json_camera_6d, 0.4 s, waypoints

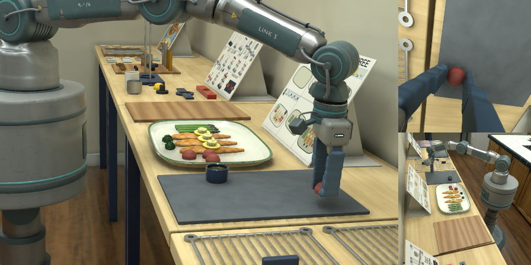R 244 103 1189, -4 94 33, -15 -33 93, 34. Base. Camera 430, 3 -97 -25
{"arm": {"position": [0.244, 0.103, 1.189], "rotation": [-0.989, 0.012, -0.151, -0.146, -0.331, 0.932], "gripper": 0.034}, "base": [0.000, 0.000, 0.000]}

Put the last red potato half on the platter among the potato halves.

{"arm": {"position": [0.196, 0.047, 1.229], "rotation": [-0.976, -0.082, 0.200, 0.216, -0.323, 0.922], "gripper": 0.028}, "base": [0.000, 0.000, 0.000]}
